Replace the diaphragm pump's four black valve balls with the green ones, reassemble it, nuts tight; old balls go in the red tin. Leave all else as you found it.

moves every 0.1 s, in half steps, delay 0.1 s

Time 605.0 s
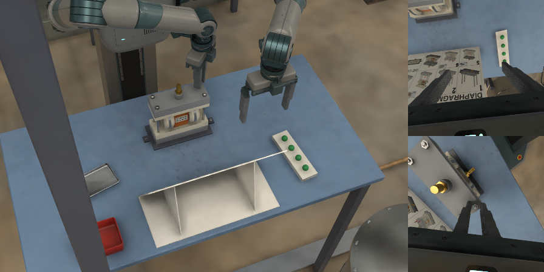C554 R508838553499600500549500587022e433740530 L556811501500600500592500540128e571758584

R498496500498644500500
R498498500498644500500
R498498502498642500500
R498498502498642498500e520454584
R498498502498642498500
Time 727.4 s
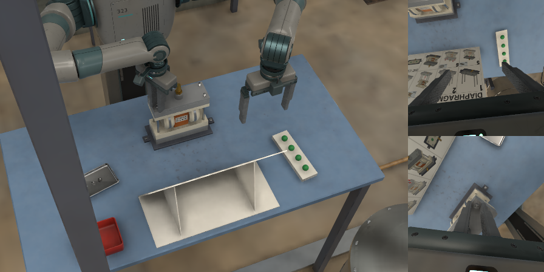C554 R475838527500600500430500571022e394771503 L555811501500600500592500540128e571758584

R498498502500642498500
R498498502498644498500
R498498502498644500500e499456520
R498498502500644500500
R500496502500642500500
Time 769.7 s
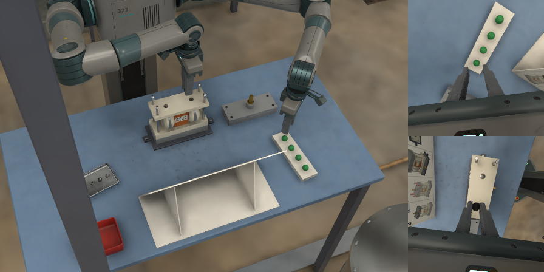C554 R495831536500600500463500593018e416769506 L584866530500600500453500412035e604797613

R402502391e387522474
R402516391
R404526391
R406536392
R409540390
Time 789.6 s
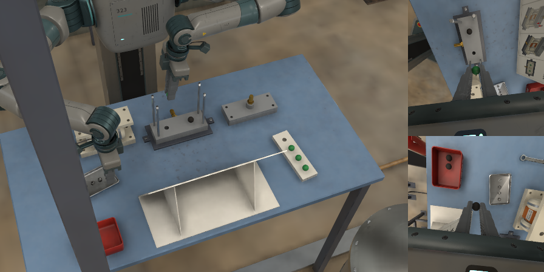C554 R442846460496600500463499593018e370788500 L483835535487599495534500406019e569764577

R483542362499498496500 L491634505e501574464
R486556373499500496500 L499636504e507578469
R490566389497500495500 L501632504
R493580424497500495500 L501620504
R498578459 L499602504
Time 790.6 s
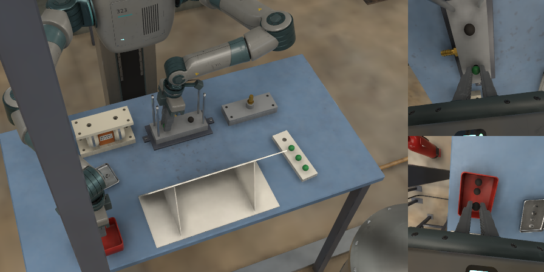C554 R438867430500600500462500592018e383801496 L480875535485599494537500407019e567787566

hold
R502498502
hold
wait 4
R503496505 L502498502
L504498503
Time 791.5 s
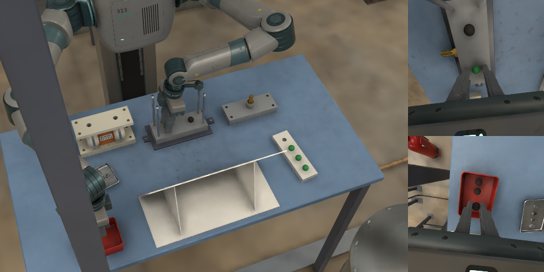C554 R438867430500600500462500592018e383801496 L480876535485599494537500407034e567788566

hold
hold
hold
hold
R503520505 L499472504
R505542507 L501440504e500462512
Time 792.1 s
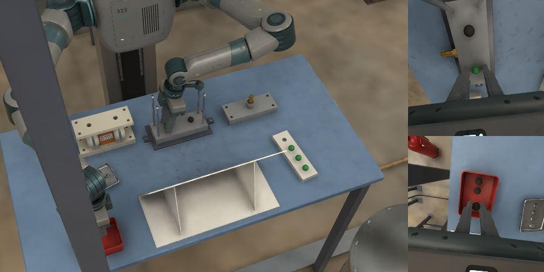C554 R438867430500600500462500592018e383801496 L481876535485599494537500407034e568788567

R505568507 L500404502e501438520
R503574505 L500380502
R501568504 L500364502
R501554504 L502354502
R501532504 L508352503500502500500e499426534
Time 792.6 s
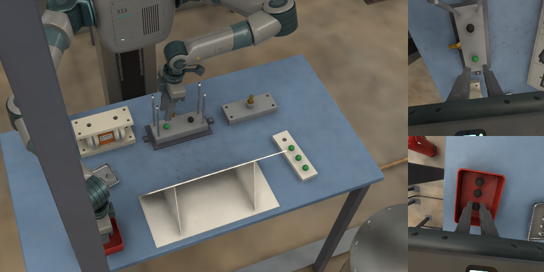C554 R439880431500600500462500592018e383807496 L480855535485599494537500407034e568776570

L520360503500506498500e505434537
R500502502 L555390496499514496500e526460544
L594428489499522496500e549496550
L630466484499528494500e569524554
L646488481499530494500e573536555
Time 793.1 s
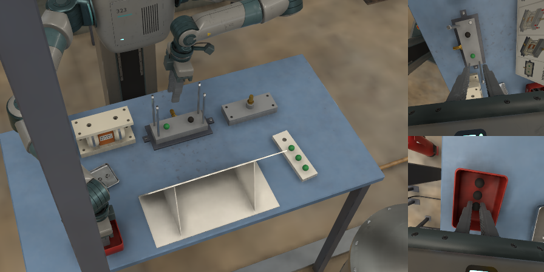C554 R438883431500600500462500593018e383809496 L490832534487599494529499404034e571765579

L648504481499532492500e569542552
L646514482499532492500e564546550
L644528482499532492500e560552547
L642542484499530492500e554554544
L640552482499530492500e551558542
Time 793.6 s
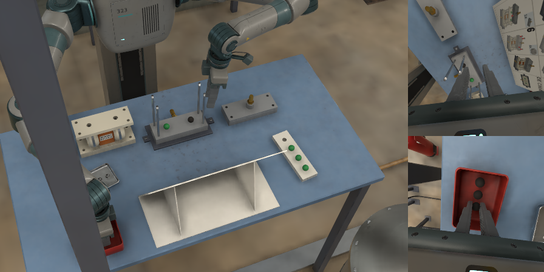C554 R439883431500600500462500593018e383809496 L522835529490599497505497400034e588775592

L638558483499530492500e545558539
L636560483499532492500e538554534
L636562483499532492500e534550533
L634560483499532494500e528548528
L634560481499530494500e525544526
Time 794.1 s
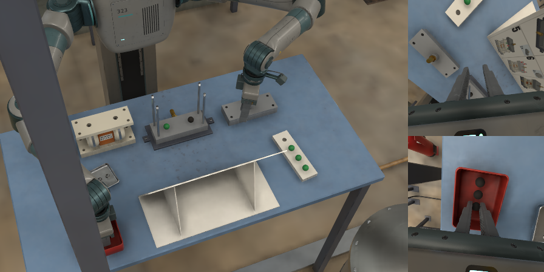C554 R439883431500600500462500592018e383809496 L547846525494600498485497401034e595784599

L634562483499530492500
L634562483499530492500
L630560482499532492500
L626556482499530494500
L611550486501526494500
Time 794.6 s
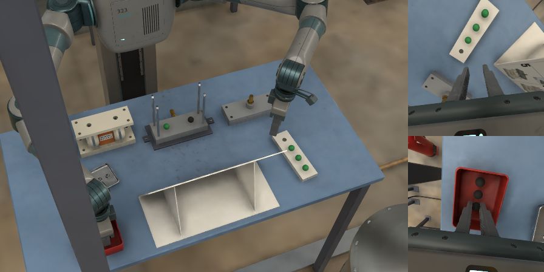C554 R439883431500600500462500592018e383809496 L575859521497600500464499407034e599793604

L591542489501522494500
L560526492e497512492
hold
L508502499498502498500
R497498504
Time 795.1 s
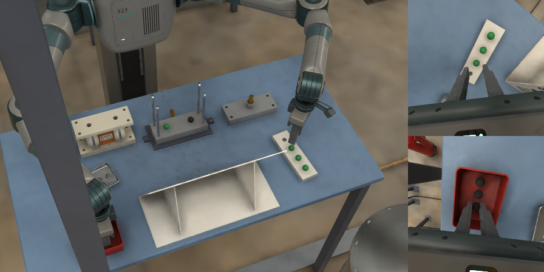C554 R439883431500600500462500592018e383809496 L590866519499600501453500412034e600797604

hold
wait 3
R498498502 L496496499
hold
hold
R498498502
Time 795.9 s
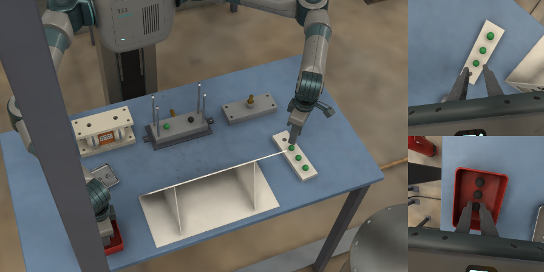C554 R439883431500600500462500593018e383809496 L589866519500600500453500412034e600797604

hold
hold
R497498504500502500513
hold
hold
hold
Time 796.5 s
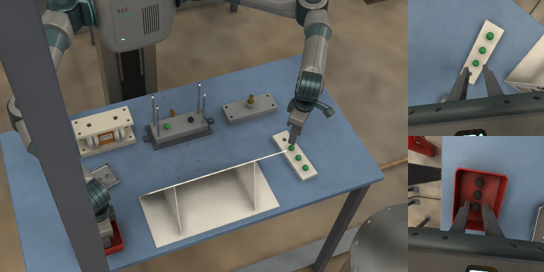C554 R439883431500600500463500593031e383809496 L589866519500600500453500412034e600797604

R500484502 L500510502
R500456502 L499530504
R498428516 L499552504
R494406542 L499566504
R488400573 L500566502
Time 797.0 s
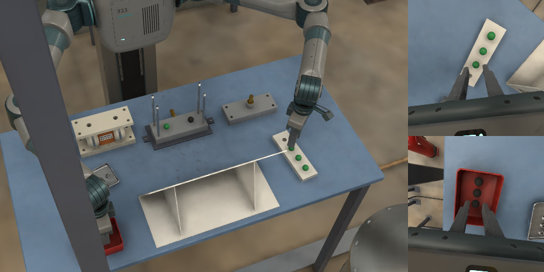C554 R439876432500600500463500593031e382807496 L589871519500600500453500412034e600799604

R484402599 L498556502
R484408615502500498504 L498538502498502500500
R488416626e428456522 L498520502
R496420629 Le497500493
R507424632 L500502502500500500500
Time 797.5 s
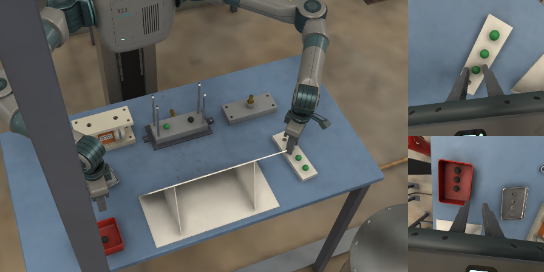C554 R436858452501600499463501593031e366797500 L589881519500600500452500412034e600805604

R521430632502500498500
R538434631
R552440629504500499500
R565442624504500499500
R575448624
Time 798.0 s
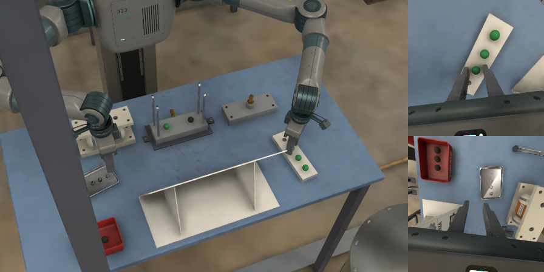C554 R442844477502600499463501593035e360789503 L589881519500600500452500412034e600804603

R582450621e560458492
R584452619502500498500e572456492
R586454617e580454493
R591456614e590456495
R595460613502500498500e599456498
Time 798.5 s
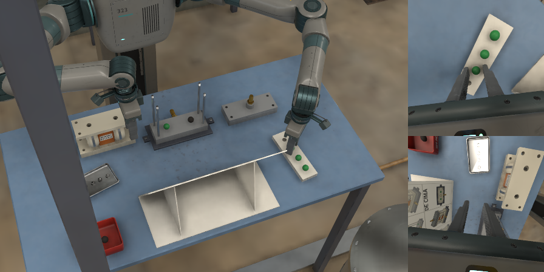C554 R459835501502600500463501593035e371780502 L589881519500600500452500412034e600804603

R598464609e605458501
R600470607502500498500e610460506
R602478606
R604488606503500496500
R604500604
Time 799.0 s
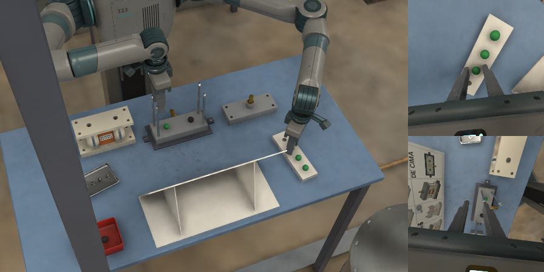C554 R479828523503600501463500593035e393771503 L590881519500600500452500412034e600804603

R603508600
R594514590
R582516576
R561512557e572496518
R534506533
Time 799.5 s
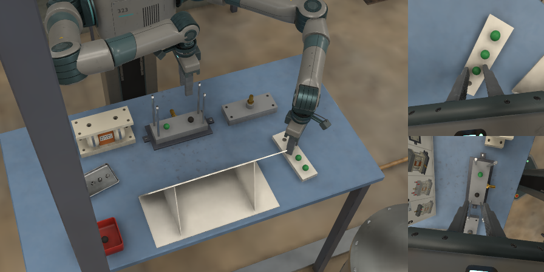C554 R499831541503600502463500593035e417768507 L590881519500600500452500412034e600804603

hold
hold
R496498501500500498500 L496496501500500500476
hold
hold
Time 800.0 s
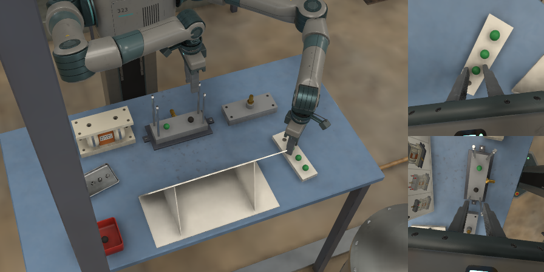C554 R502831544504600502463500593035e422767508 L589881519500600500452500412022e600804603

hold
hold
hold
R498500502
hold
hold
R496500501
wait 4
R498518500
R496542499
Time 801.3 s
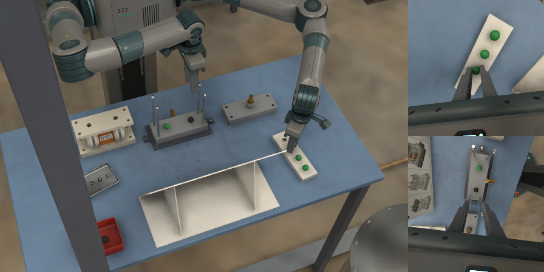C554 R502832544504600502463500593035e422767508 L589881519499600500452500412020e600804603

R496570499
R496590499 L498498500
R496608501
R498620502
R498624502 L498498502
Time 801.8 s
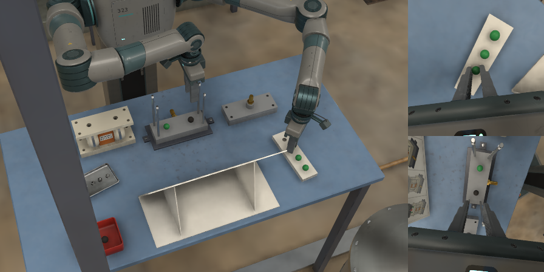C554 R502845544504600502463500593035e423775505 L589881519499600500452500412020e600804603

R498622502e514572486
R498608502
R496592501
R496570501
R496552501
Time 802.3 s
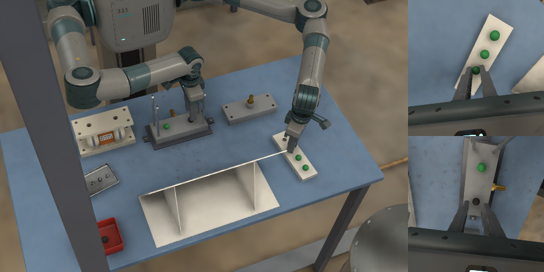C554 R502869544504600502463500593035e426789502 L590881519499600500452500412020e600804603

R498530502
R498514502
hold
hold
hold
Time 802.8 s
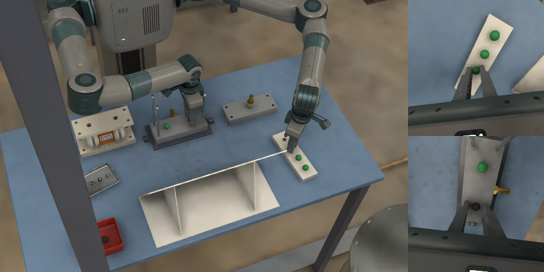C554 R502876544504600502463500593035e426793502 L590881519499600500452500412020e600804603

R498498502500500500475
hold
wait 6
R498496500
hold
hold
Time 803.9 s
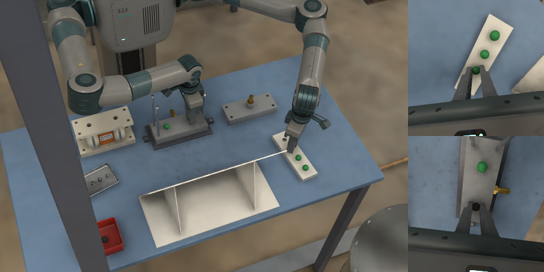C554 R502876544504600502463500593018e426793502 L590881519499600500452500412020e600804603

hold
R496472501
R496442501 L498494502
R498406502 L493474503500496498500
R498382502 L485448504500492498500
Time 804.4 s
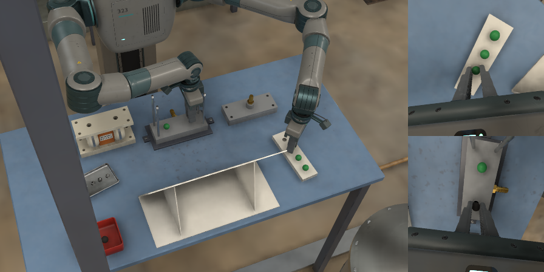C554 R502871544504600502463500593018e426791502 L590881519499600500452500412020e600804603

R498368502 L460426510500484498500
R496358501e485418518 L435416519500478498500
R496356499500502500500e485416522 L409414527500472498500
R493358495500508500500 L394416531500470498500
R479382467502534500500 L388418533502468500500
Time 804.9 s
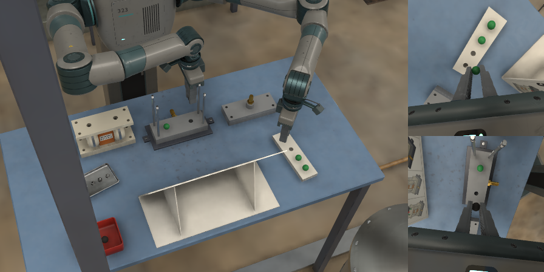C554 R502844543505600502464500593018e423776505 L579866522501600500465500407020e600797605

R461412432502562502500 L386420532502468500500e482452481
R444450399504586503500 L384420532502468500500e479446479
R434478381504596503500 L382420532502468498500
R431496375504598503500 L382420534502468498500
R431504373501598504500 L384420534502468500500
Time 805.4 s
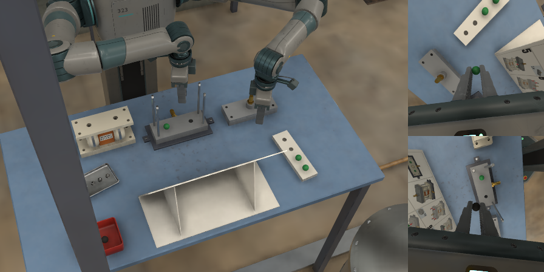C554 R493830527504600503511497599018e410766506 L557850528503600500486501401020e597787603

R431508373501598504500 L384422534500468500500
R431512373499600504500e432502496 L384424534500468500500
R429514373499600504500 L380428535500468498500e451434461
R429516373499598504500 L376436537502468498500e445434458
R429516373499598504500 L371450538502468498500e440438453
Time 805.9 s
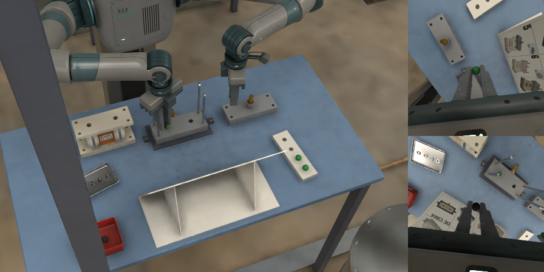C554 R479833499503600502577497564018e392766504 L531834535504600501511500401020e588772595

R431516373500598502500 L367470538500468500500e437448449
R431514373500598502500 L367490538500468500500e435456446
R431514375500598502500 L373512538500470500500e433466444
R431516375499598504500 L403552531500476500500
R433516375499600504500 L436590521500482500500
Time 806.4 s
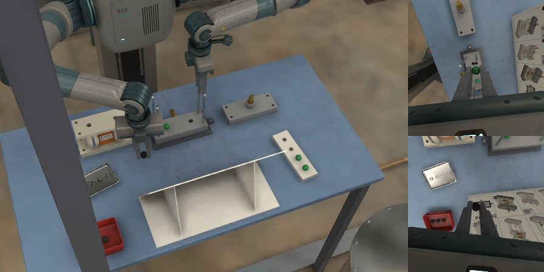C554 R466836475502600502600498506018e385768504 L507832542505600501531500405020e577763587

R435516374497600504500 L470620510
R437516374497598504500 L489634505e502572460
R435518376497598504500 L497636504500498502500e509576467
R434524379497596504500 L499632504e505576468
R439542388497592504500 L499618504
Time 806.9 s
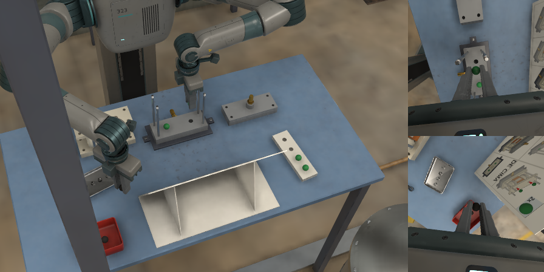C554 R453840449501600502580500440018e385772502 L502856543505600502537500407020e574772578

R449566404497582504500 L499602504
R467594437498558502500 L499578504
R484614469 L499558504
R495612493 L502532502
R500596502 L500514502500500500515
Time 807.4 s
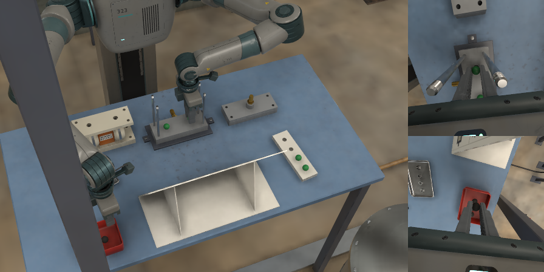C554 R444856433500600501546501411018e390782499 L502875543505600502537500407020e574785573

R501562504498500500500
L500500502
hold
hold
hold
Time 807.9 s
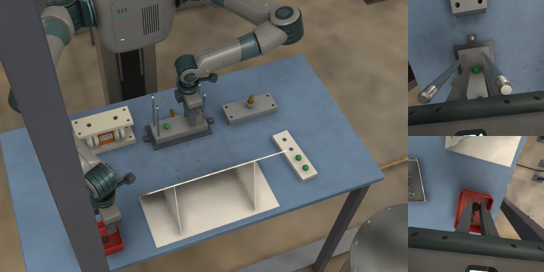C554 R445867433500600500545500411018e389788498 L501876543505600502537500407035e574786572

hold
hold
L502498502
R503496505
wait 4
R503520505500506500500 L502474502
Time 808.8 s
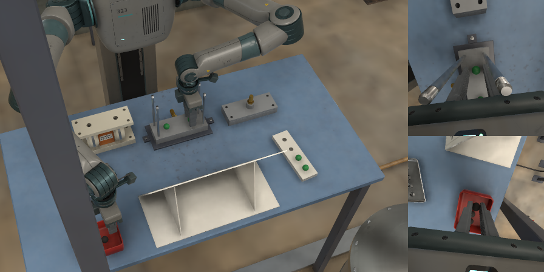C554 R445867433500600500545500411018e389788498 L502876543505600502537500407035e574786573

R507542507500512500500 L502446502
R507568507500516500500 L502410502
R505576507498514500500 L499390504e499432524
R501570504 L499372504e496422530
R501556504 L499364504e493420531
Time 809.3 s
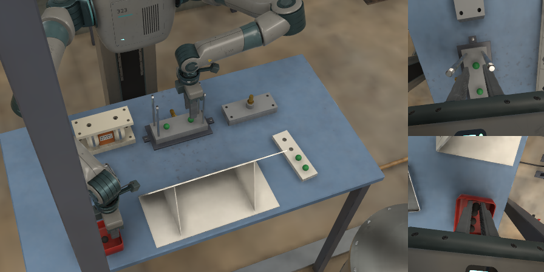C554 R446877434500600500538500408018e390792497 L502862543505600502537500407035e575779575

R500532502 L500360502e493426533
L508364499500502500500e497436534
L536386489500512500500e514460540
L570414478500520502500
R501498504 L602450466502528502500
